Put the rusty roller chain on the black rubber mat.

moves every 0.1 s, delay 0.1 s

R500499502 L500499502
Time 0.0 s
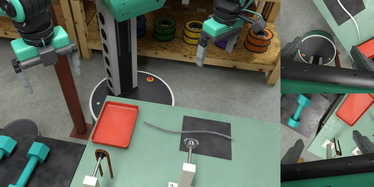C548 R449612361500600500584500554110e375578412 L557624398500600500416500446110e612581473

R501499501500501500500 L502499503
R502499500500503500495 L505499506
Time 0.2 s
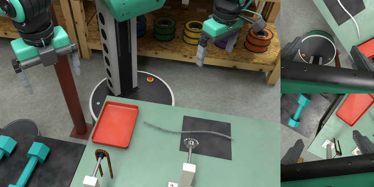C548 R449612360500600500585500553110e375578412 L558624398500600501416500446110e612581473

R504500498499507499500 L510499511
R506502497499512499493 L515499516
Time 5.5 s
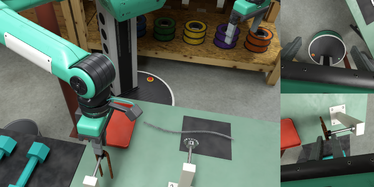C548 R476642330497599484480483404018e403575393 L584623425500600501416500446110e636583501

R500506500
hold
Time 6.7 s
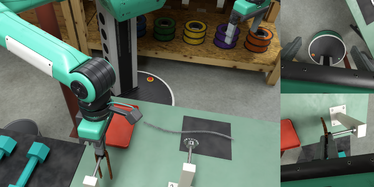C548 R476641330497599484480483404005e403575393 L585623425500600501416500446110e636583501

R505481518
R508483523500500501500
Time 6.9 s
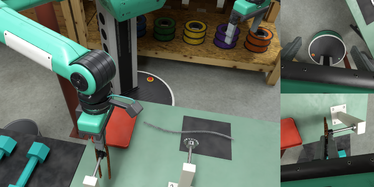C548 R477638333497599483480483404005e401574394 L584623425500600501416500446110e636583501

R510489524
R510493523
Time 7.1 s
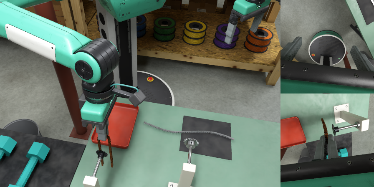C548 R479635338496598483480483404005e401573395 L585623425500600501416500446110e636583501

R509497521
R508498518
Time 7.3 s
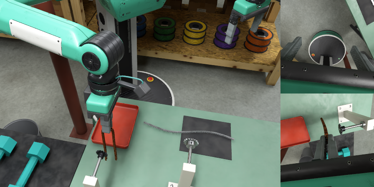C548 R481635342496599483480483404005e401573395 L585623425500600501416500446110e636583501

R506499511
hold
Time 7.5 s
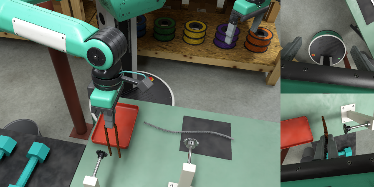C548 R482635345496599483480483404005e401572395 L585623425500600501416500446110e636583501

hold
hold
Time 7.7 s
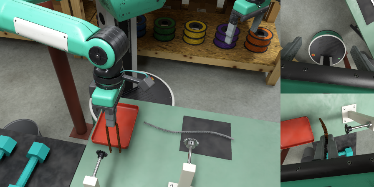C548 R483635345496599484480483404005e401572395 L585623425500600501416500446110e636583501

hold
R500498502
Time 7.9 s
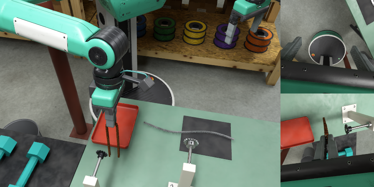C548 R482635345496599484480483404005e401573395 L584623425500600501416500446110e636583501

hold
hold
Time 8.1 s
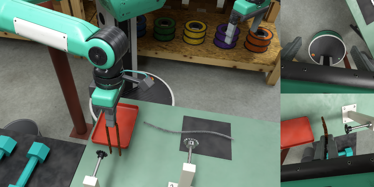C548 R482635345496599484480483404005e401572395 L585623425500600501416500446110e636583501

hold
hold
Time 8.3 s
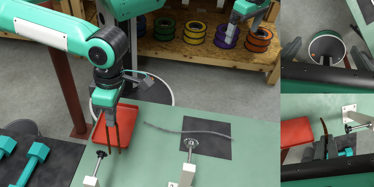C548 R482635345496599484480483404005e401572395 L585623425500600501416500446110e636583501

hold
hold
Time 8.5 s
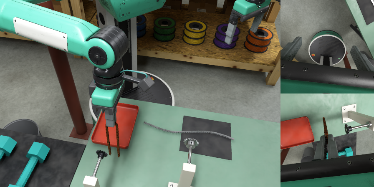C548 R482635345496599484480483404005e401572395 L585623425500600501416500446110e636583501

R503500503e505496499
R508501505
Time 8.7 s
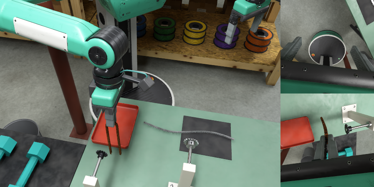C548 R483635345496599484480483404005e402572395 L584623425500600501416500446110e636583501

R515501509
R522502512
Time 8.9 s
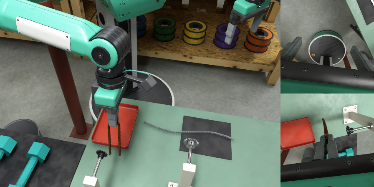C548 R485635346496599484480483404005e402571395 L584623425500600501416500446110e636583501

R530505516
R537507519
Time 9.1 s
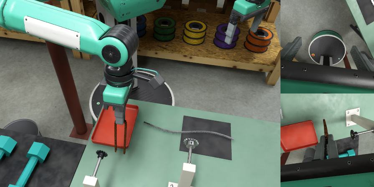C548 R491637349496599484480483404005e408570392 L584623425500600501416500446110e636583501

R545508521499500499500e538493489
R550509521e544493489
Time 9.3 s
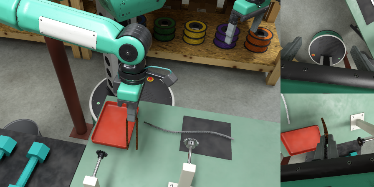C548 R501639353496598483480483404005e415569390 L584623425500600501416500446110e635583501

R552511520e549496489
R554511517e553500490
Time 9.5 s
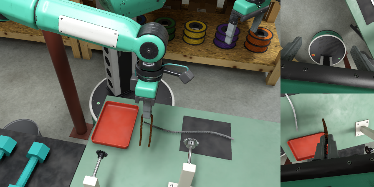C548 R512641357496598483479482404005e425568388 L585623425500600501416500446110e636583501

R554511513e554502492
R554512510e556505494
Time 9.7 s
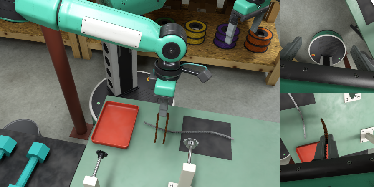C548 R523644360496598483479483404005e436568387 L585623425500600501416500446110e636583501

R554514506e557508496
R553516503
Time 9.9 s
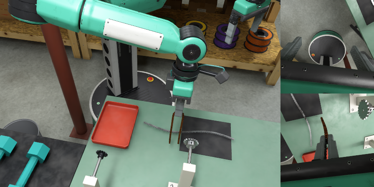C548 R534647361496598483480483404005e447569386 L585623425500600501416500446110e636583501

R551518501
R548521500
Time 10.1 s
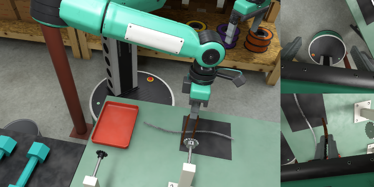C548 R545651361496598483480483404005e458572386 L585623425500600501416500446110e636583501

R543523499
R537526498
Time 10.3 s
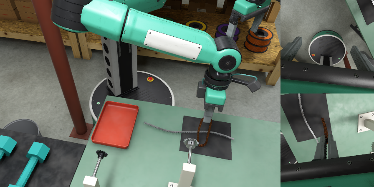C548 R555656361496598483479483404005e468576387 L585623425500600501416500446110e636583501

R528529498
R518531499
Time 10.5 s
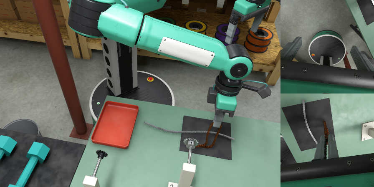C548 R561662360496598483480483404005e476581388 L585623425500600500416500446110e636583501

R507531502
R499530505
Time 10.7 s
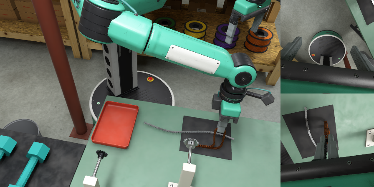C548 R564669361496598483480482404005e479585388 L585623425500600500416500446110e636583501

R491527507
R485525509e493508497
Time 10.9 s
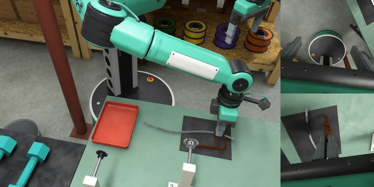C548 R562675362497598483480482404005e478588388 L585623425500600500416500446110e636583501

R482521509
R484517509
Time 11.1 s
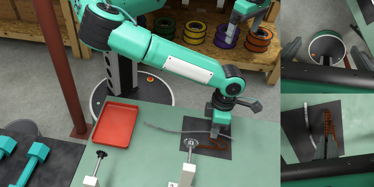C548 R559680364497598482480482404005e476588387 L585623425500600500416500446110e636583501

R487513507 L499499501
R490509506
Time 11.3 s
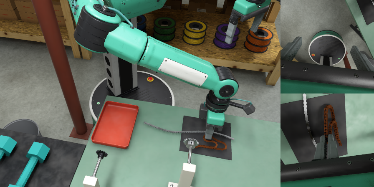C548 R556683365497598482480482404005e474589386 L585623425500600500416500446110e636583501

R494504504
hold
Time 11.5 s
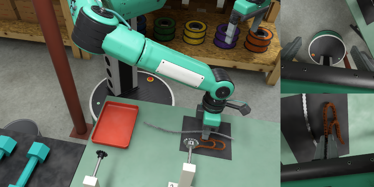C548 R555684366497598483480482404005e473589386 L585623425500600500416500446110e636583501

R499500501
hold
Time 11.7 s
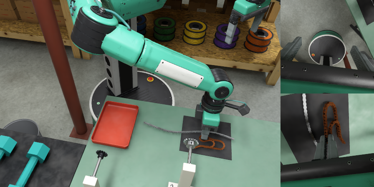C548 R555684366497598483480482404005e473589386 L585623425500600500416500446110e636583501

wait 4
R499499500
hold
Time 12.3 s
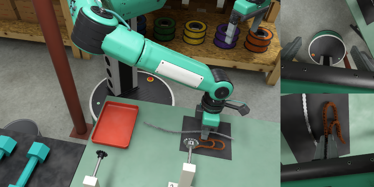C548 R555684366497598483480482404005e473589386 L585623425500600500416500446110e636583501

R499499500500501500500
R499499501
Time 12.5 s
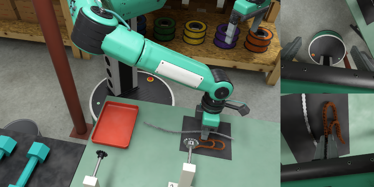C548 R555684366497598483479482404005e473589386 L585623425500600500416500446110e636583501

hold
R499499501500500500513
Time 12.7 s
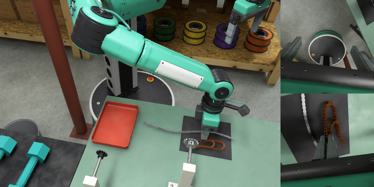C548 R555684366496598483479482404005e473589386 L585623425500600500416500446110e636583501

hold
hold
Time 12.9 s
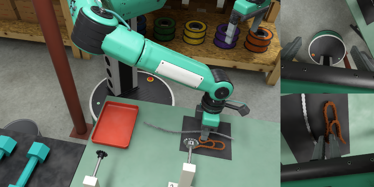C548 R555684366496598483479482404018e473589386 L585623425500600500416500446110e636583501

hold
R499498501
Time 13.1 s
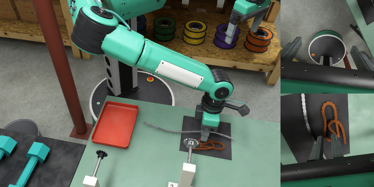C548 R555684366496598483479482404018e473589386 L585623425500600500416500446110e636583501

R499495501
R499489502500500500506
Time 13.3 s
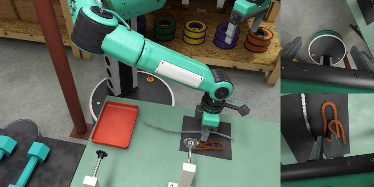C548 R555684366496598483479482404018e473589386 L585623425500600500416500446110e636583501

R500478504
R501468506500500500540
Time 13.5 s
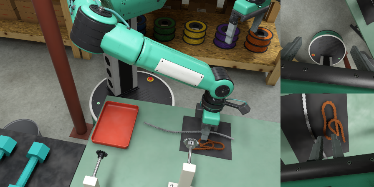C548 R555680367496598483479482404024e472587386 L585623425500600501416500446110e636583501

R501458509500500500536
R501453512500500500540
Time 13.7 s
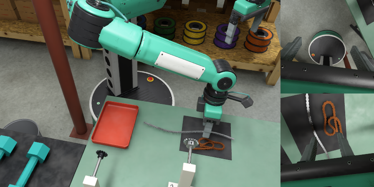C548 R555672368496598483479482404060e471583386 L585623425500600500416500446110e636583501

R502452512500500500540
R501458511500500500529e499478505
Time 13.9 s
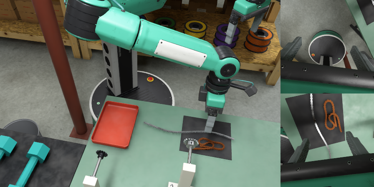C548 R556662371497598483479482404100e469577387 L585623425500600500416500446110e636583501

R501468508
R500479506
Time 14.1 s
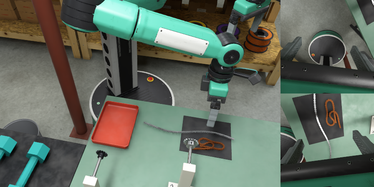C548 R556655372497598482479482404110e469573388 L585623425500600500416500446110e636583501

R500490503
hold
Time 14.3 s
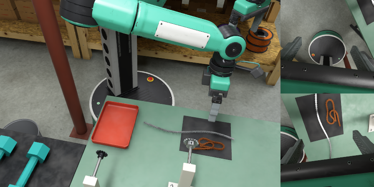C548 R556652373497598483479482404110e468572388 L585623425500600500416500446110e636583501

hold
R499499501
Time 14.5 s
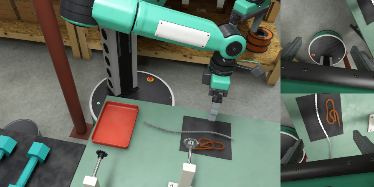C548 R556652373497598483479482404110e468572388 L585623425500600501416500446110e636583501

hold
hold
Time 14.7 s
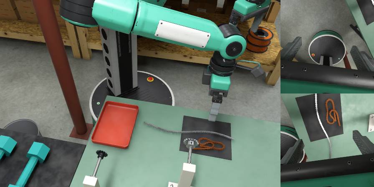C548 R556652373497598483479482404110e468572388 L585623425500600500416500446110e636583501

hold
hold
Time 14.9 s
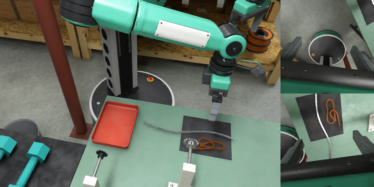C548 R556652373497598483479482404110e468572388 L585623425500600500416500446110e636583501

hold
hold
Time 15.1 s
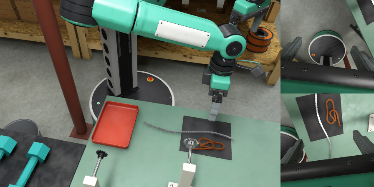C548 R556652373497598483479482404110e468572388 L585623425500600500416500446110e636583501

done
